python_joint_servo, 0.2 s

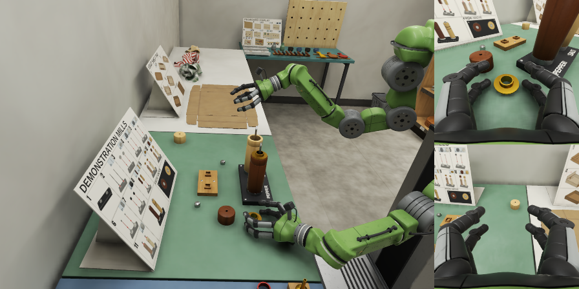R joints 15 -16 71 76 43 -83 98, 660 -276 1015, 89 7 -44, 8 -100 0, 71, tips 18 -44 146, 18 43 146, -18 43 147, -18 -43 147. L joints 21 -14 52 56 98 -81 32, 623 169 830, 68 -69 -23, -71 -70 0, 59, tips 18 38 147, 18 -37 147, -18 -37 146, -18 38 147. Torso joints 594. Base. Camera 787 821 1480, -4 -85 -52, -100 2 5
right.servo_j([0.268, -0.272, 1.237, 1.331, 0.751, -1.449, 1.708])
right.gripper.move(0.071)
right.move_thumb(0.018, -0.044, 0.146)
right.move_index(0.018, 0.043, 0.146)
right.move_middle(-0.018, 0.043, 0.147)
right.move_ring(-0.018, -0.043, 0.147)
left.servo_j([0.375, -0.245, 0.904, 0.973, 1.703, -1.414, 0.559])
left.gripper.move(0.059)
left.move_thumb(0.018, 0.038, 0.147)
left.move_index(0.018, -0.037, 0.147)
left.move_middle(-0.018, -0.037, 0.146)
left.move_ring(-0.018, 0.038, 0.147)
torso.move(0.594)
base.move(0.000, 0.000, 0.000)

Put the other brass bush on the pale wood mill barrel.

right.gripper.move(0.072)
right.move_index(0.018, 0.044, 0.146)
right.move_middle(-0.018, 0.044, 0.147)
right.move_ring(-0.018, -0.043, 0.146)
left.servo_j([0.369, -0.236, 0.890, 0.964, 1.701, -1.400, 0.543])
left.gripper.move(0.056)
left.move_thumb(0.018, 0.037, 0.147)
left.move_index(0.018, -0.036, 0.146)
left.move_middle(-0.018, -0.036, 0.146)
left.move_ring(-0.018, 0.037, 0.147)
